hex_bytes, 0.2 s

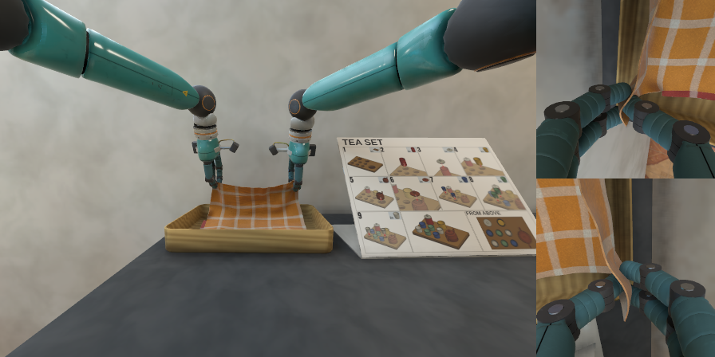R 85 78 553, -1 91 42, 0 -42 91, 0, tips 0 -8 147, 12 3 148, -12 2 147. L -165 70 550, -1 91 42, 1 42 -91, 0, tips 0 4 146, 12 -3 147, -12 -6 147. Base. Head 0 6. Camera 1002, 0 10 99, 100 0 0

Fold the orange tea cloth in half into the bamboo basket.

7FE7D782B818800801FFF80080080080080080080080080080182881E7E98087FCFFF800800800800800800800800800800800800800800
